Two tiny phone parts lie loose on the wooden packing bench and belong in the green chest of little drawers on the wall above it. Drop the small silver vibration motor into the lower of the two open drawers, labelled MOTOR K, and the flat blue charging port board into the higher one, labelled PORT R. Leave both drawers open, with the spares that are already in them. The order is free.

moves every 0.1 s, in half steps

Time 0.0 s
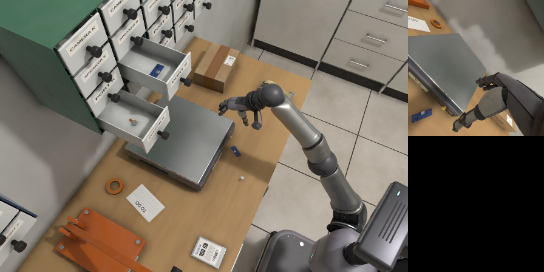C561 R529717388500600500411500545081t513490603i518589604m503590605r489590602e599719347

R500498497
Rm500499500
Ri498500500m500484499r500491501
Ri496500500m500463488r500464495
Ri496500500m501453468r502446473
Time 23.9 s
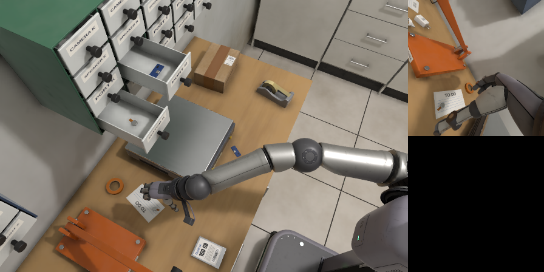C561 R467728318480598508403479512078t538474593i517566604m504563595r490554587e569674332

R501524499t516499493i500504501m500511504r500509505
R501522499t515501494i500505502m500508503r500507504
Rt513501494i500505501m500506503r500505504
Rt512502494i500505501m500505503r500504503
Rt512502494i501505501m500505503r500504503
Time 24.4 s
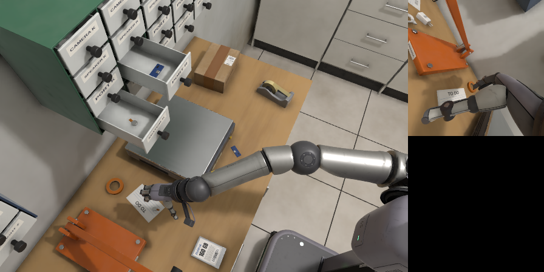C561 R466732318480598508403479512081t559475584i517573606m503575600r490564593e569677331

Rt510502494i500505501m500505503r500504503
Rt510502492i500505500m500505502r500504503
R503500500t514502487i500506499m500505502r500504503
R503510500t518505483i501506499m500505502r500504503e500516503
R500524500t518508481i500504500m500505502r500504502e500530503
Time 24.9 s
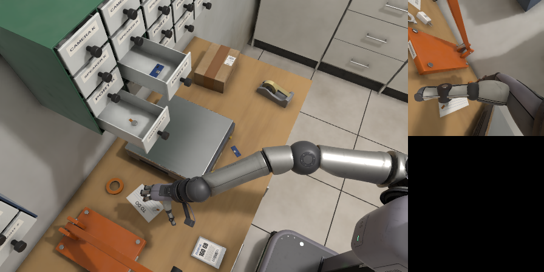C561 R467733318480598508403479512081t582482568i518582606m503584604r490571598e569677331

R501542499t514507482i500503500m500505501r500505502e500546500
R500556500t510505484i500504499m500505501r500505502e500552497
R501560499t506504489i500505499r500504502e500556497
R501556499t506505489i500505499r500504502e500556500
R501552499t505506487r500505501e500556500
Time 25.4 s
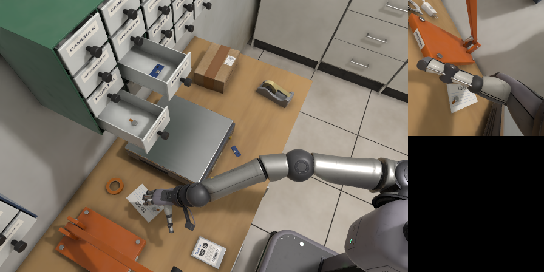C561 R466745318480598508403479512081t597492547i518589604m503589605r490578601e569689331

R501544499t505505488r500505501e500548500
R501540499t504505487r500505501e500542500
R501542499t503504489r500505501e500544500
R501542499t502502489r500505500e500546503
R501532499r500506500e501540504
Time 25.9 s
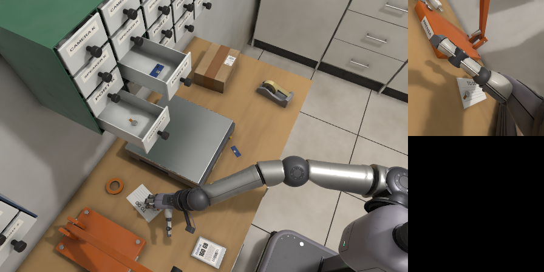C561 R466756318480598508403479512073t603503531i518589604m503589605r490586602e569700331

hold
hold
hold
hold
Rt499496497
hold
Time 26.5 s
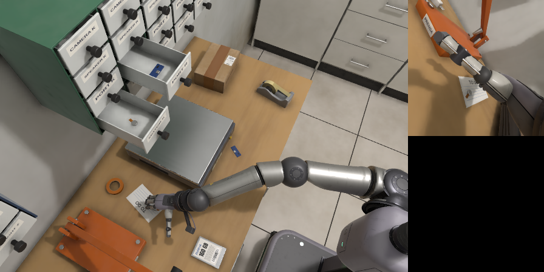C561 R466757318480598508403479512073t603504528i518589604m503589605r490590602e569702331

R501502499
R503512500
R504520501
R503524503
R501522501
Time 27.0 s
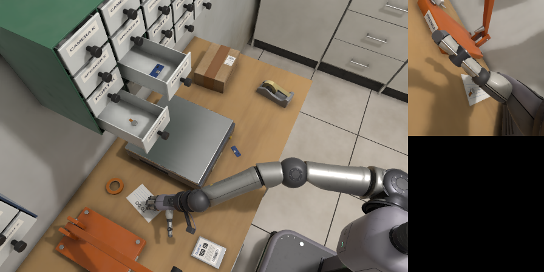C561 R467760319480598508403479512076t602501526i518589604m503589605r490590602e569704331

R501518499
R501514499
R501508499
R501506499
R501504499
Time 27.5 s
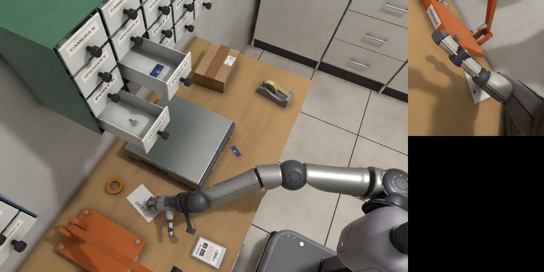C561 R467763319480598508403479512076t602501526i518589604m503590605r490590602e569706330

Rm500500501
hold
Rm500500501
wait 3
R501502499504500499500m501499500
R504500499507500499500m501498499
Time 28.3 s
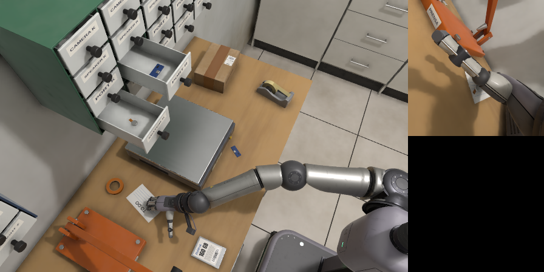C561 R467763319479597509403478512076t602501526i518589604m504590605r490590602e569706330

R508498497506502497500
R513498496m500497499
R520498494501504499500m499497500
R524498493501506499500m499499501
R528498494501510499500m498500502
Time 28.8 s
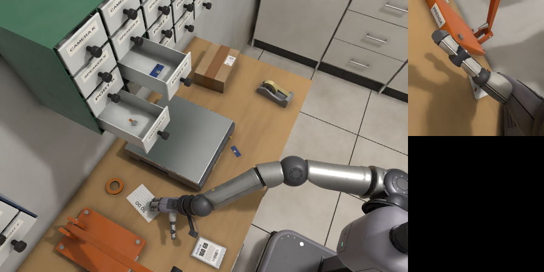C561 R470763318481597512403479514076t602501526i518590604m503589605r490590602e569702332

R530498493500512500500m499500503
R531500492500514500500m499500502
R530500490500514500500m501499501
R528500492500512500500m502498500
R525500492500510500500m503497499
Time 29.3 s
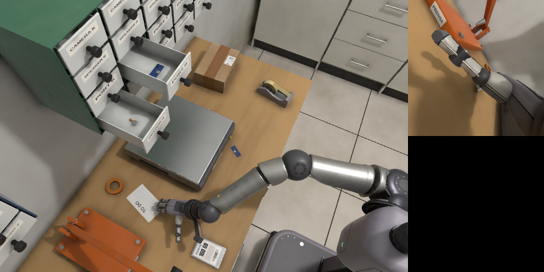C561 R476762316481597514405478524077t602501526i518589604m503591606r490590602e570696335

R518498493500508500500m503499498
Rm502500498
R504498499m500499498
Rm498499500
Rm498500501
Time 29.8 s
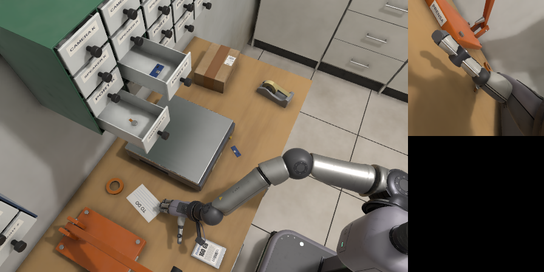C561 R478763316482597514406479526076t602501526i518589604m504589604r490590602e570695335

hold
hold
hold
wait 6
R507500496500502500500
R516500493500506500500e503496506
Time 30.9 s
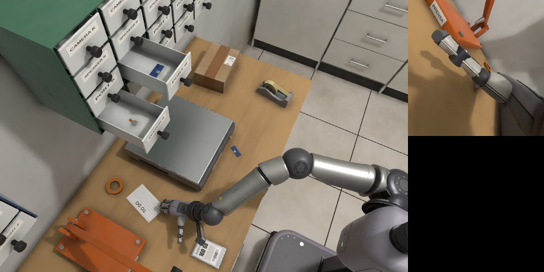C561 R478763316482597515406479527076t602501526i518589604m504590605r490590602e570695335

R527500490500512500500e501492504
R535500485500516500500e503488503
R544500482500520500500
R548498480500522500500
R550498479500524500500
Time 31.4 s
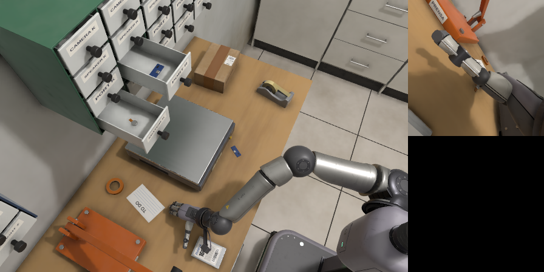C561 R487763312484597517411479540076t602501526i518589604m504590605r490590602e571692335

R550498476500524500500
R548498475501524499500
R545498477501522499500
R538500482500518500500
R528498486500514500500e499500496
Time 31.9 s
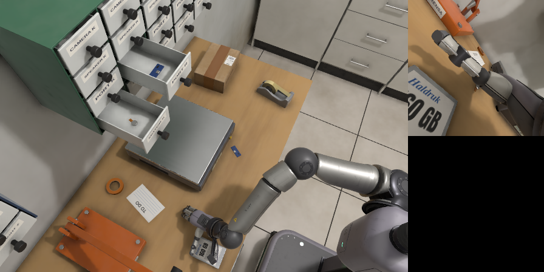C561 R497763308487597519419479554076t602501526i518589604m504590605r490590602e571688332

R514496492
R503490497
R499482501
R499474501
R500478500
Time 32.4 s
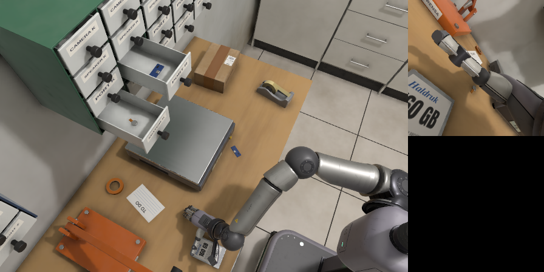C561 R497760308488597520420479556076t602501526i518589604m504590605r490590602e571687332

hold
hold
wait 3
R501494499
R501484499e501486501
R501466499e501470501
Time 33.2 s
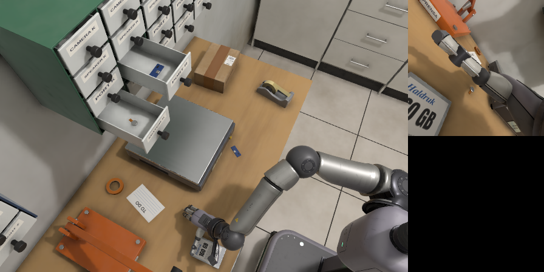C561 R497758307488597520420479556076t602501526i518589604m504590605r490590602e571686333

R501450499e501454501
R501440499e501444501
R501440499e501442501
R501442499e501444501
R501446499e500448500
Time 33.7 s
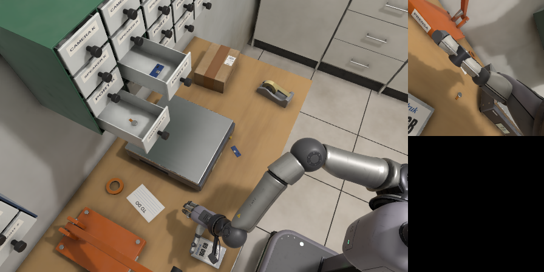C561 R497746307488597519420479556076t602501526i518589604m504590605r490590602e571674333

R500448500e500450500
R500450500e500450500
R501452499e500452500
R501460499e499458499
R501476499e499470499
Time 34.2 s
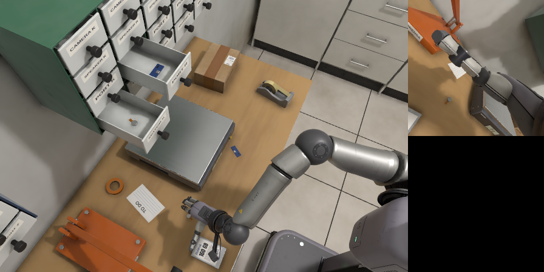C561 R497735307488597520420479556076t602501526i518589604m504590605r490590602e571663333

hold
hold
hold
hold
hold
Rt499498504m500496500r500496501
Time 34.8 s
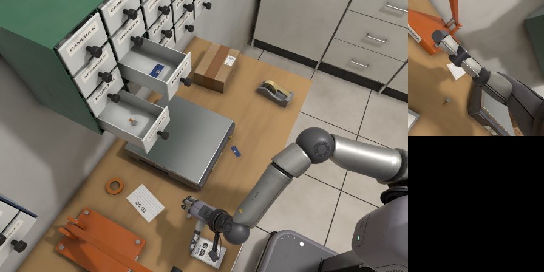C561 R497734307488597519420479556076t602501526i518589604m504590605r490590602e571662332

Rt490490530i498500500m500476496r500471498
Rt472485552i497500500m501453475r501446474
Rt449486561i496499500m501456462r501452456
Rt427497549i497499500m503473466r502475460
Rt436504527m502492480r501495479
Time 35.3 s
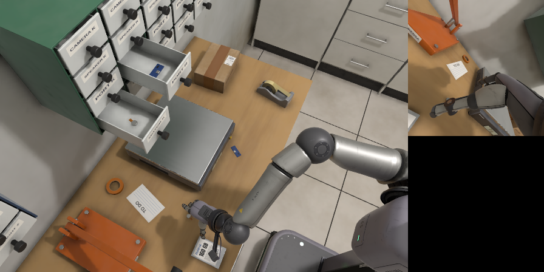C561 R497734308488597520420479556067t540484598i513589604m505538568r491534561e571662332

Rm500498494
Rt484504502m500499496r500500496
Rt495502501
hold
Rt499500500
hold
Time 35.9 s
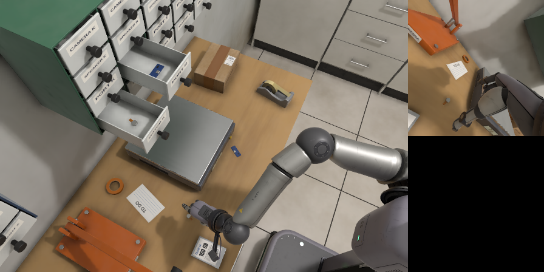C561 R497734308488597519420479556061t513489603i513589604m505536562r492533556e571661332

hold
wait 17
R494500503499494499500t500506501i500493501
R486504508497488497500t500510500i499486495
R475508517496478496500t500513494i500485489
R466512523496468493500i500488487
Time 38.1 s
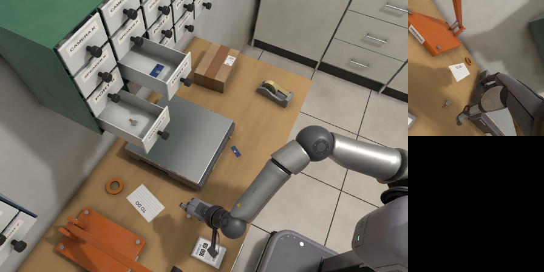C561 R494735309488598517415481549039t513503602i513572597m505536562r492533556e571662334

R462516524494460492500i501491492
R460518525494458492500t502498493i501490497
R466518523492456491500i501492499
R472518520492456491500t499500489
R480518514492454491500t500508492e507532535
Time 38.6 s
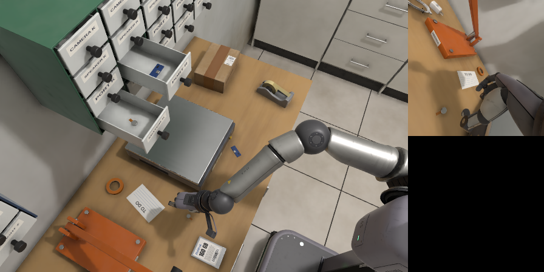C561 R486739314491599508402490519028t513508594i514561592m505536562r492533556e572666341

R490518507494454492500t501510495i500499500
R503520503494454492500t501510497
R516524496494456492500t500503498i501494498m500500499r500500499
R521540493493460493500t500497500i500499500m501500500
R520550492494464494500t500501500i500501500m500500501
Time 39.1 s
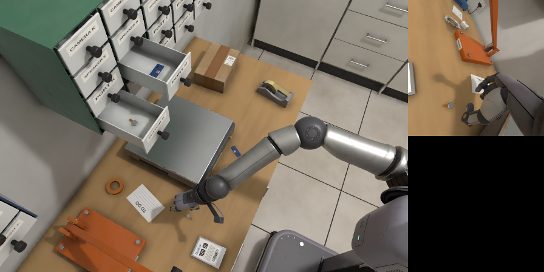C561 R488746314497600501401497486019t513516590i514558591m505536562r492533555e574673348

R516554493496476496500t500504499i500497499m500500499
R507544496499486496500t501512497i502490496m500500497r500500498
R504528496t501501500i500502501m500501500r500501500
Rt500498501m500500501r500500501
hold
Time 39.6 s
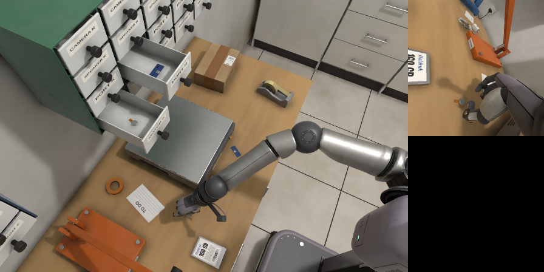C561 R489754313499600499403499477015t514520590i514559591m505537562r492534555e574679348

Rm500500501
hold
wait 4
R501514499
R501530499
R501540499
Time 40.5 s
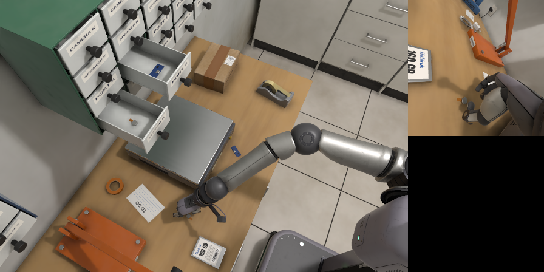C561 R489757314499600500403499477017t514519590i514560592m505537562r492533556e574680347

R501538499e499532493
R501532499
R501524499
R501516499
R501512499
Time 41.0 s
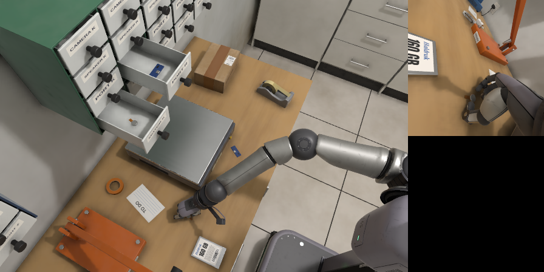C561 R490763314499600500403499477017t514519590i514560592m505537562r492533556e574686346

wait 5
Ri499500500
hold
hold
hold
Rt501505500i501495500
hold
hold
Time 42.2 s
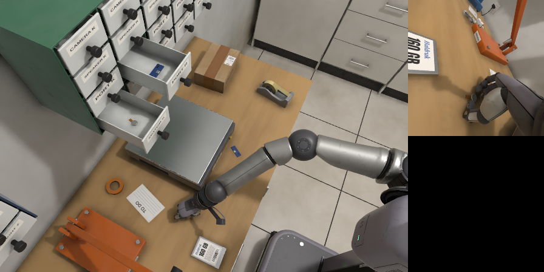C561 R489764314499600500403499477012t514522590i515556591m505537562r492533556e574686346

R501502499i500496500
Ri500496500
Rt500502500
Rt500503501i500496501
Ri500496501
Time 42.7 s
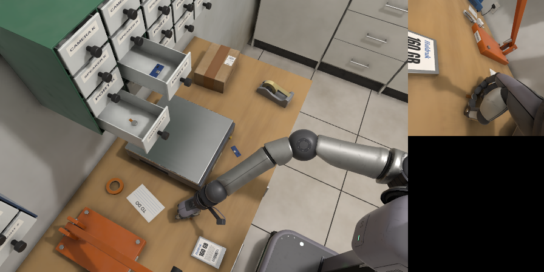C561 R490764314499600500403499477007t514525590i515551591m505537562r492533556e574686346

Rt500503500i500496500
Rt500500499i500499499
Rt500502498i500498498m500500498r500501498
R501500499t500503498m500500497r500500497
Ri501497499
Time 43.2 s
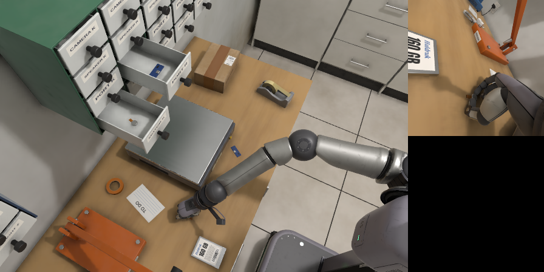C561 R490764314499600500403499477005t514526590i515550591m505537561r492534554e574686346

Rm500500497r500500498
Rt500502500i500498500r500500498
Rt501501500m500500497r500500498
Rr500501498
Rm500500499
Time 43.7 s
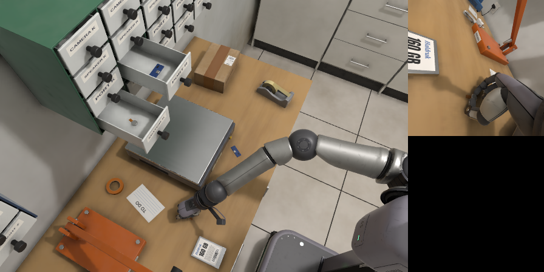C561 R490764314499600500403499477005t515526590i515550591m505537557r492534551e574686346

R501498499t500503500r500501500
R500496500
R500492500
R499486499
R500480497
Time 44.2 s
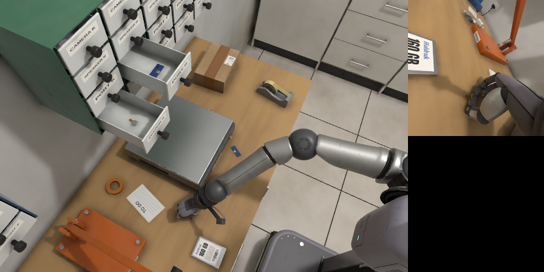C561 R489763314499600500403499477004t515526591i515550592m505537556r492535551e574686346

R503472497
R501466499
R501464499i500497499m500500501
R501466499
R501472499
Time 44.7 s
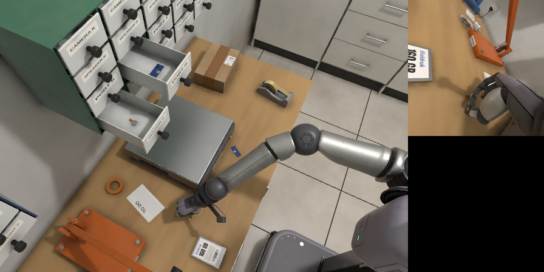C561 R489756314499600500403499477004t515526591i515550592m505537557r492535551e574681348

R501482499
R501490499
hold
hold
hold
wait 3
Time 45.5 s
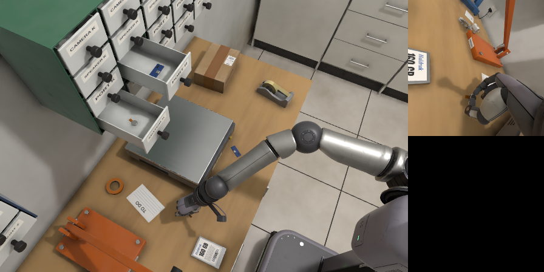C561 R489754314499600500403499477004t515526591i515549592m505537557r492535551e574679348

R503482500500502506500t500503498
R503462503500506508500m500500499
R503430506500510514500e511450523
R506408508500512517500r500500499e523436531
R506384511500516520500i501496499e528428534
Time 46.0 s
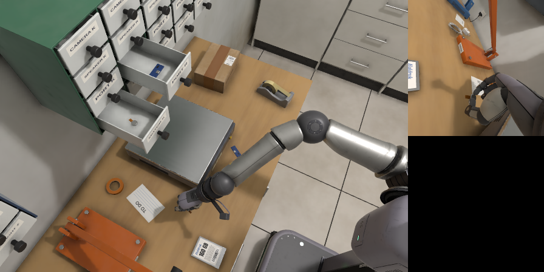C561 R490742315490599500402490483004t514526591i515550592m505537556r492535550e576671352

R507372513500516523500e532426533
R507366513499518524500i501496498e537430531
R507366513500518525500e538434527
R507364513500518525500t501504499m500500499e537440523
R506364511500518525500e537444517
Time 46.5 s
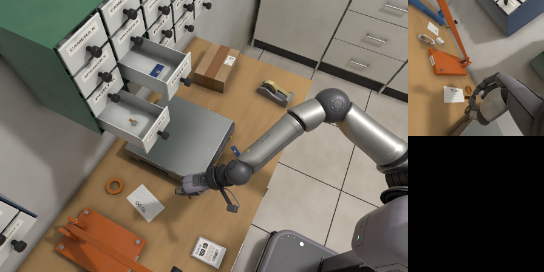C561 R490712319471596502404471497005t514526591i516549592m505537556r492535550e584656358

R507366513499518524500t501505498r500500499e535446513
R507366513500518523500e535448507
R506366511501518524500e534450503
R506366511501518524500e531454500
R506366511500518525500m500501499
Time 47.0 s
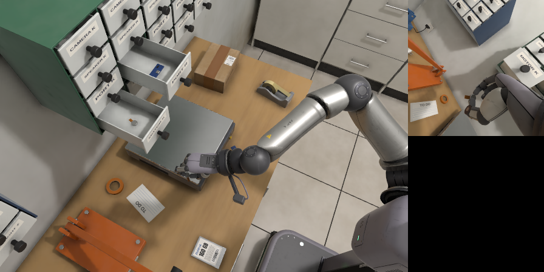C561 R491682322455589507412454510004t515526591i516549592m505537555r492535549e592644360

R506366511500518525500
R507368513500520525500r500501499
R506366511500520525500
R506368511500518525500e520464483
R504370510501518524500e517468480
